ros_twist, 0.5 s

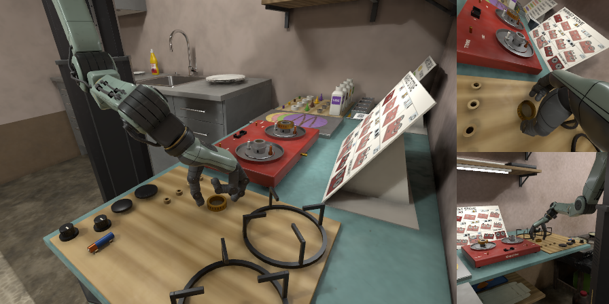R 545 337 38, 0 0 -100, -3 100 0, 62, tips 19 16 149, 30 97 150, 8 96 150, -13 48 80. Base. Camera 1005 258 373, -88 21 -43, 26 97 -4

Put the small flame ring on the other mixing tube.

twist: {linear: {x: 0.001, y: 0.001, z: -0.015}, angular: {x: 0.00, y: 0.00, z: 0.00}}
gripper: {position: 0.058}
thumb: {thumb_x: 0.000, thumb_y: 0.008, thumb_z: 0.000}
index: {index_x: 0.000, index_y: -0.007, index_z: 0.000}
middle: {middle_x: 0.000, middle_y: -0.008, middle_z: 0.000}
ring: {ring_x: 0.000, ring_y: 0.000, ring_z: 0.000}
cmd_vel: {linear: {x: 0.000, y: 0.000}, angular: {z: 0.000}}
